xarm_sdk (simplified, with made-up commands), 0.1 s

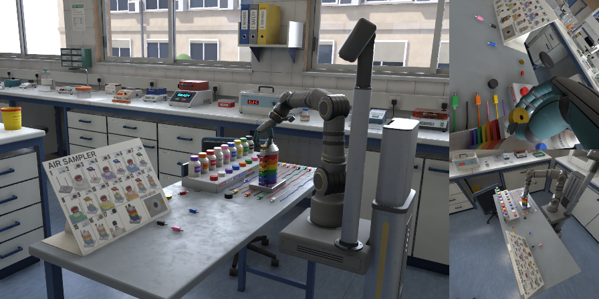R 388 -117 199, -1 -1 -100, 75 66 -1, 21, tips 13 22 105, 18 55 105, 4 56 105. Base. Camera -365 1462 606, 50 -83 -24, -86 -52 1
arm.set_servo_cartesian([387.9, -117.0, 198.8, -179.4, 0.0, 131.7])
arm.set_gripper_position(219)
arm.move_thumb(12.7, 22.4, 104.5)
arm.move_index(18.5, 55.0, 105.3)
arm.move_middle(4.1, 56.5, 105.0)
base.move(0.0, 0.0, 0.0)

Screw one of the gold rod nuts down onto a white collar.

arm.set_servo_cartesian([388.5, -116.3, 197.8, -179.5, 0.0, 96.7])
arm.set_gripper_position(65)
arm.move_thumb(15.0, 41.7, 98.4)
arm.move_index(16.7, 43.4, 101.5)
arm.move_middle(4.3, 48.9, 102.5)
base.move(-0.1, -0.1, 0.0)
